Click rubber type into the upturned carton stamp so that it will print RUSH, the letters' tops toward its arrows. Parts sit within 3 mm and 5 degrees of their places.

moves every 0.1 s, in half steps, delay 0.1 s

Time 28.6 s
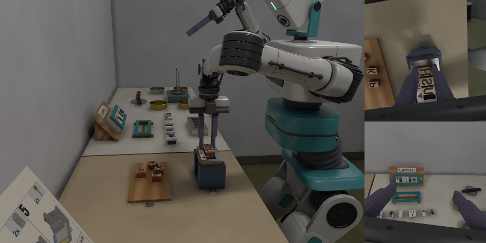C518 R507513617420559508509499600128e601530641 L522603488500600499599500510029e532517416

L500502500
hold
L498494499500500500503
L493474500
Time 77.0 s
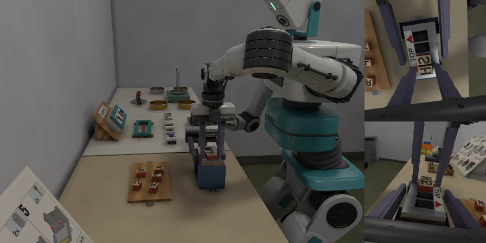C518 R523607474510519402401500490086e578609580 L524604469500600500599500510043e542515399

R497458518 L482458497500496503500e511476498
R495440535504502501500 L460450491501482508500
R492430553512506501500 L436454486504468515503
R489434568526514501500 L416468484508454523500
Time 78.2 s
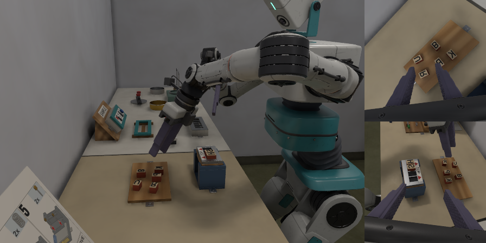C518 R517579513483572432403499524086e555584604 L479597460452587509543515589046e547519391

L439562489526468519500e488558499
L454558492516482512500e488546506
L471546496508492506500
L486528500
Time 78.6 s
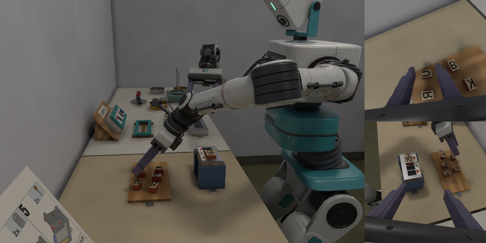C518 R516579516483574435403500526086e554582606 L465610458438578511518501598046e544530392

L496514499
L500506500
hold
hold
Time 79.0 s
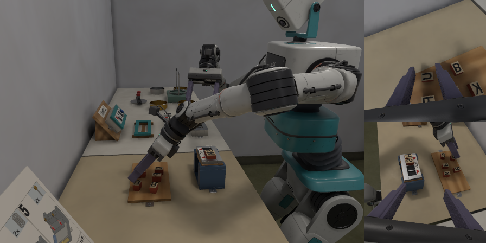C518 R516579516483574435403500526086e553582605 L463614457437577511517500599046e544532392

hold
hold
L503502500
L504502501
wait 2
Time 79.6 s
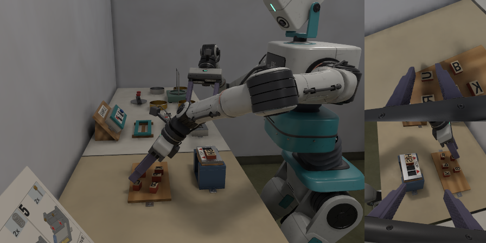C518 R516579516483574435403500526086e553582605 L464614457437577511517500598046e544533392

hold
L500514500
L500528500502502501500
L499532502
L500526500500500500468
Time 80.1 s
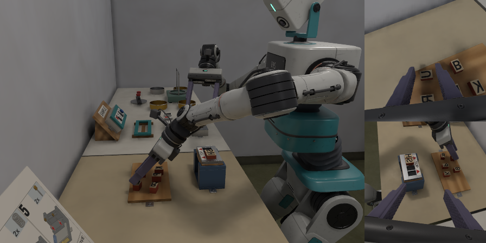C518 R516579516483574435403500526086e553582605 L464617458437577512518500598046e544535392

hold
L500504500
hold
hold
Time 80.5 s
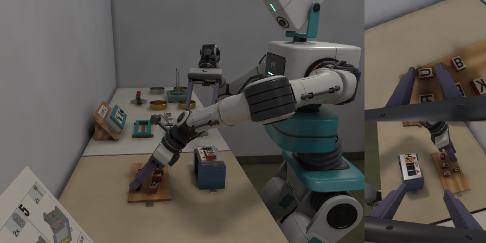C518 R516579516483574435403500526086e553582605 L464620458437577512518500598038e543537393

hold
L500496500
L503476502
L508452503499502502500e510472490
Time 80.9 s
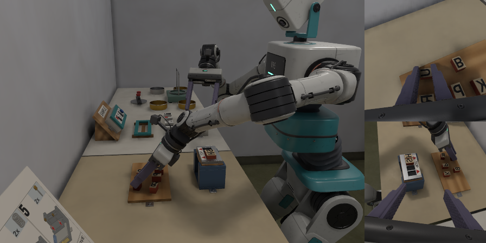C518 R516579516483574435403500526086e553582605 L464620458437577512518500598026e543537393

L521432508500512500500e522460479
L536422515500528500500e538452468
L556424525500544500500e551456460
R500498500 L570428533500556500500e560460457
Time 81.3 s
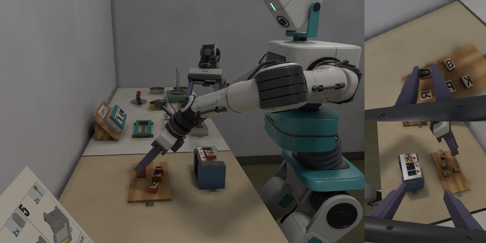C518 R516579516483574435403500526086e554582606 L468607459438576518528500596026e548529388

L582442536501564498500e558472463
L589456541501568498500e553484467
L592466543500568500500
L595474546500570500500
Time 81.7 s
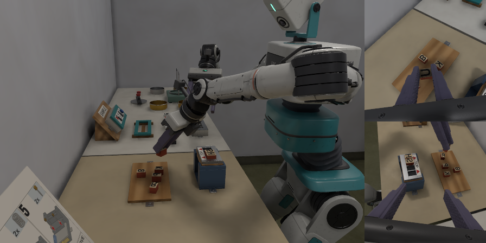C518 R516579516483574435403500526086e554582605 L485594467453577543568500574026e561522379

L598484545501568498500
L600494546501564498500
L595504543501554498500
L584512537501542498500
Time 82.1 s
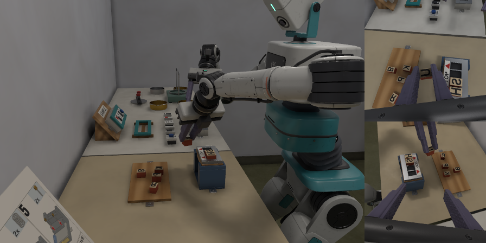C518 R516579516483574435403500526086e554582605 L507590477479577561595501532026e565525376

L565516529500526500500e495502504
L547518521500512500500e496498502
L524512512
L508508503
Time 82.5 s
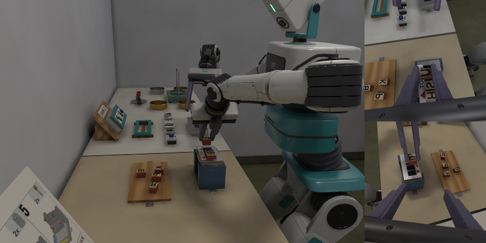C518 R516579516483574435403500526086e553582605 L521593483492576564599501511026e564526376

L501508498
hold
hold
hold
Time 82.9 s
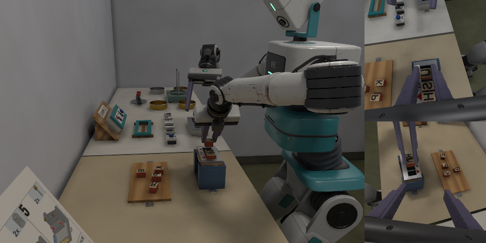C518 R516579516483574435403500526086e554582606 L523594483493576564599500511026e564527376

L499500502500502500500
L499502502
L500514500
L501526498
L501528498
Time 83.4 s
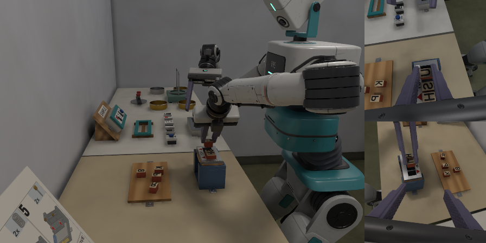C518 R516579516483574435403500526086e554582606 L522595484493576564599500510026e563527377

L500522500
L500520500
L500518500
L500518500
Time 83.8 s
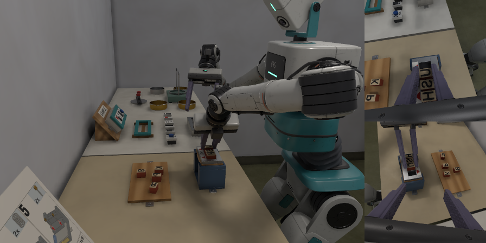C518 R516579516483574435403500526086e554582606 L522601484493576564599500510028e562529377

L501520498498500499500
L501524498
L501528498
hold
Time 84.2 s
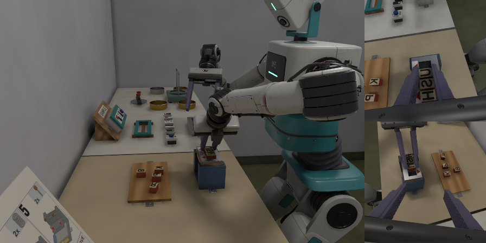C518 R517579516483574435403500526086e554582606 L522601483493576565599500510029e562530377

hold
L500516500497500498510
L503506500497500498514
L503504500
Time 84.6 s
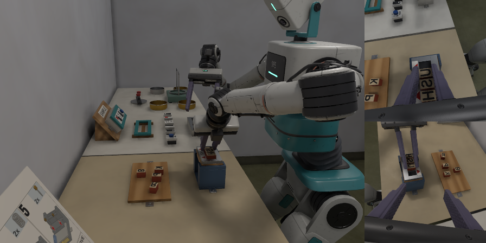C518 R517579516483574435403500526086e554582606 L522601484493576565599500510029e562530377

hold
hold
L498494499499500502503
L492474497
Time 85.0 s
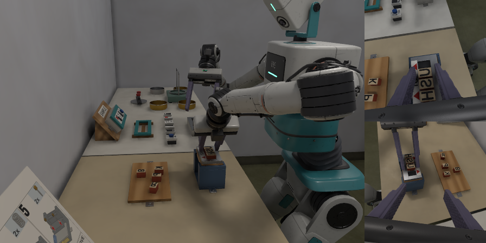C518 R516579516483574435403500526086e554582606 L523602483494577564599500510046e562530377

L483454490500494500500e512480496
L461448475500478500500
L437452460500460500500
L421472449498442499500
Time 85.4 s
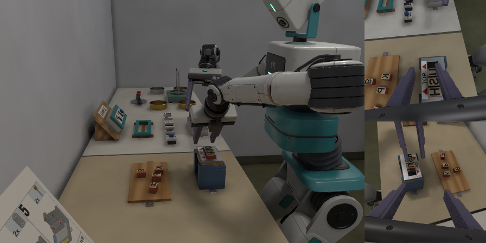C518 R516579516483574435403500526086e553583605 L516592480486577563598500522046e565527376

L413494443498428499500
L413512446500424500500
L418526449500424500500e481516506
L421540449498424499500e460530515
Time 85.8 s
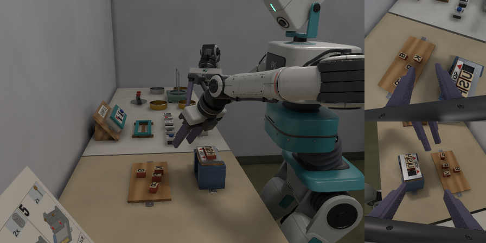C518 R516579516483574435403500526086e553582605 L498592468457577547573500568046e568524375

L423554450498424499500e443528528
L431564456499434502500e439524538
L442568464499446502500
L458562473499466502500
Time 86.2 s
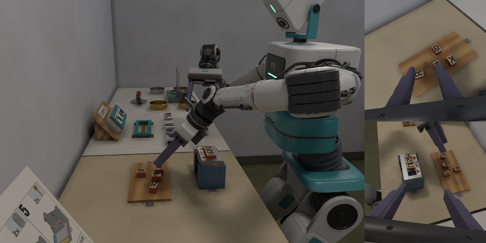C518 R516579516483574435403500526086e553583605 L484602459441578522535500594046e558530380

L474552481500484500500
L487534491500494500500
L495516497
L500506500
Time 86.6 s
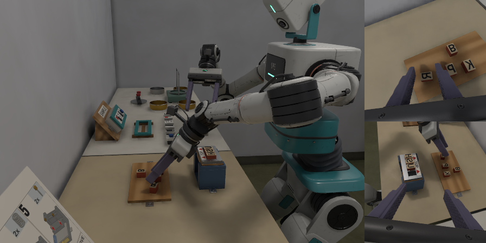C518 R516579516483574435403500526086e553583605 L477613454438578512518500598046e552535384

hold
hold
hold
L500516500
L500532500
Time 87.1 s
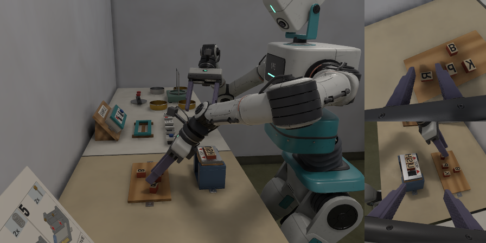C518 R516579516483574435403500526086e553583605 L477614454438578512518500598046e552536384

L500534500
L502526501500502500468
L502514501
L500504500500500500500
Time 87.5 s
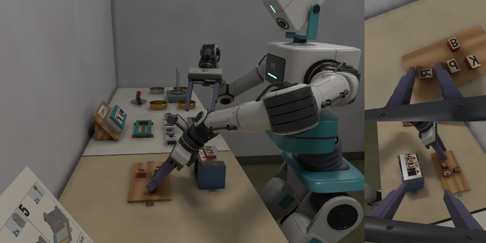C518 R516579516483574435403500526086e553583605 L477620454438578512519500598046e551539385

hold
hold
hold
L500496500
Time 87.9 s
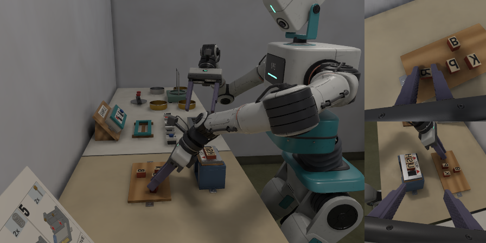C518 R516579516483574435403500526086e553583605 L477621454438578512519500598027e551540385

L502478501e502484497
Re504496501 L505454503500502500500e506470495
L515436510500512500500e519466487
Re500500500 L525428520500526500500e532462476
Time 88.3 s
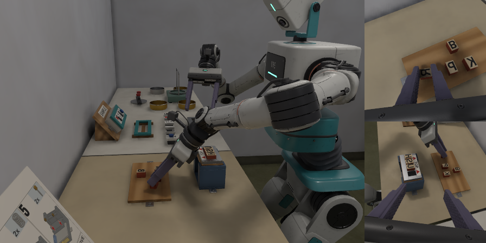C518 R516579516483574435403500526086e554582605 L477615455438578512519500598026e552536384

L540424531500542500500
L551426541500556500500
L561444548500564500500
L565454554501568498500
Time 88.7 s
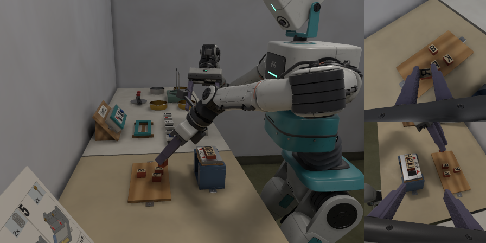C518 R516579516483574435403500526086e554582605 L484601460443578526542500591026e560529378

L570464557501570498500
L573472559500570500500
L576484562500568500500e490494507
L578494563501564498500
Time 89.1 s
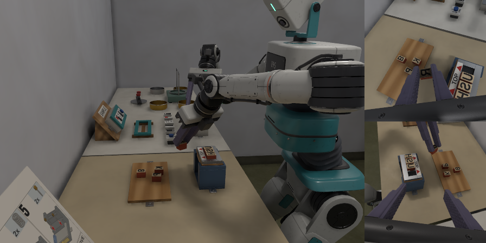C518 R516579516483574435403500526086e554582606 L501591473466578553584500553026e565526376

L573504559501554498500
L565512551500542500500
L550516540500526500500
L538516529500512500500
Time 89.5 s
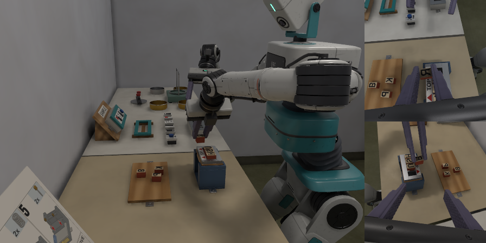C518 R516579516483574435403500526086e553582605 L517591485490578562599500516026e560527379

L521514515
L507510505
hold
hold
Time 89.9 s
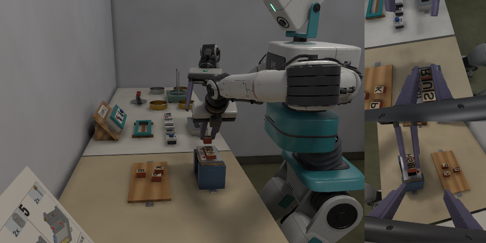C518 R516579516483574435403500526086e553582605 L522594490493578562599500510026e557527381

hold
hold
hold
L498500499
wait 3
L500510500
L502522501
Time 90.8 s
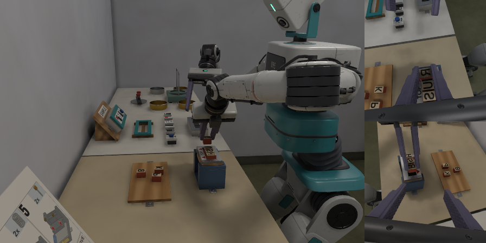C518 R516579516483574435403500526086e553582605 L522594489493578562599500511026e557527381

L502524501
L500520500
L500520500e496502502
L500520500e496502502
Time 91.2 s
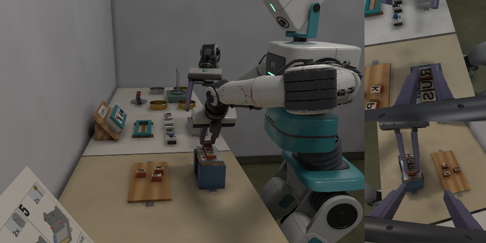C518 R516579516483574435403500526086e553582605 L522599490493578562599500510028e556529381

L500516500e498504499
L500514500e497504500
L500518500e495504504
L500522500e494506505
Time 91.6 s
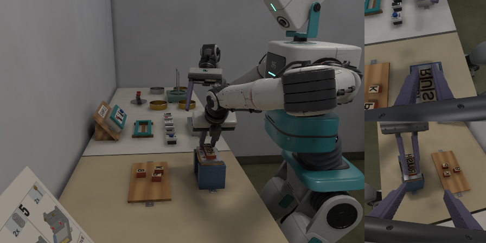C518 R517579516483574435403500526086e554582605 L522601490493577563599501511029e556529381

L500522500e494506505
hold
hold
L500512500498500499510
L500504500498500499514
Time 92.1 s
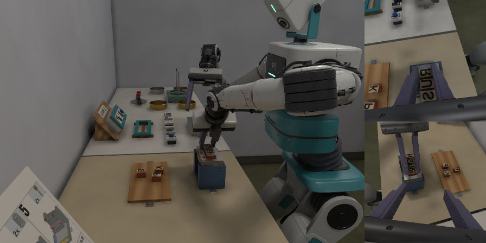C518 R517579516483574435403500526086e553583605 L522601489493577563599501510029e556530381

L500502500
hold
hold
L500496500
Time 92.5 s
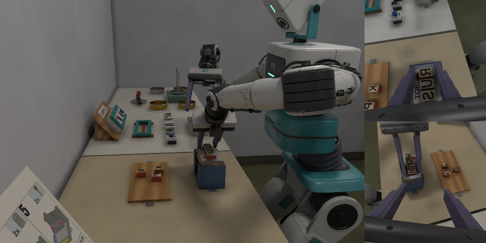C518 R516579516483574435403500526086e553583605 L522602489493578562599500510043e556530381

L500474497
L500450490
L500426468
L499414446503500500500
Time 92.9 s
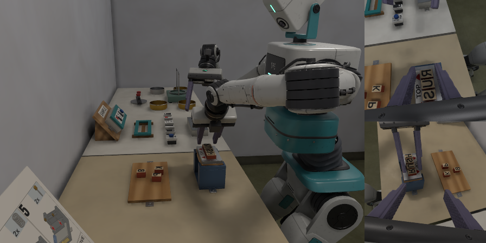C518 R516579516483574435403500526086e553583605 L522596488493578562599500511043e558528380

L501422430e573496459
L501438422503500500500
L501460432
L501478447
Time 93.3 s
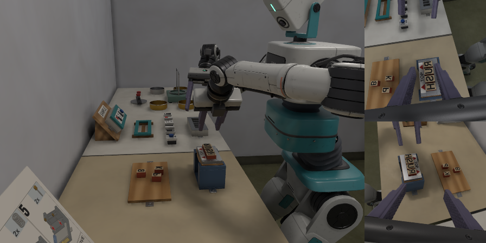C518 R516579516483574435403500526086e553582605 L522581476493577564599500511043e573527372

L499490470
hold
hold
hold
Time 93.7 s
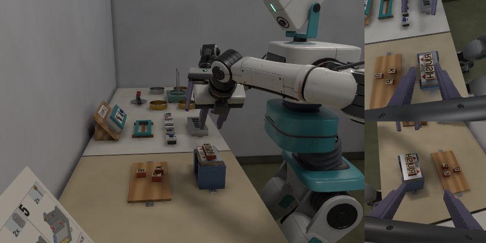C518 R516579516483574435403500526086e553582605 L522576467493576564599500511043e579529370

hold
hold
hold
hold
